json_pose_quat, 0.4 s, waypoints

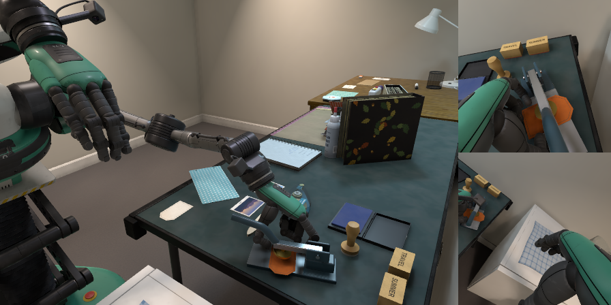R 596 24 278, 0 0 -100, 100 0 0, 96, tips 15 -12 123, 21 106 124, 4 106 125, -13 107 122, -28 104 102. L 789 245 7, 11 -32 -94, -93 -38 2, 31, tips 16 -15 108, 16 -78 108, 6 -45 63, -10 -43 55, -22 -42 51. Camera 1002 -188 429, -57 72 -40, 80 60 -3
{"right": {"position": [0.596, 0.024, 0.278], "rotation": [0.000, -0.707, -0.707, 0.001], "gripper": 0.096, "thumb": [0.015, -0.012, 0.123], "index": [0.021, 0.106, 0.124], "middle": [0.004, 0.106, 0.125], "ring": [-0.013, 0.107, 0.122], "little": [-0.028, 0.104, 0.102]}, "left": {"position": [0.789, 0.245, 0.007], "rotation": [0.103, 0.818, -0.548, 0.139], "gripper": 0.031, "thumb": [0.016, -0.015, 0.108], "index": [0.016, -0.078, 0.108], "middle": [0.006, -0.045, 0.063], "ring": [-0.010, -0.043, 0.055], "little": [-0.022, -0.042, 0.051]}}

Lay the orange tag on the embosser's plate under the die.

{"left": {"position": [0.780, 0.246, 0.025], "rotation": [0.098, 0.820, -0.549, 0.131], "gripper": 0.032, "index": [0.015, -0.079, 0.109], "middle": [0.006, -0.044, 0.064], "ring": [-0.010, -0.042, 0.056], "little": [-0.022, -0.042, 0.052]}}
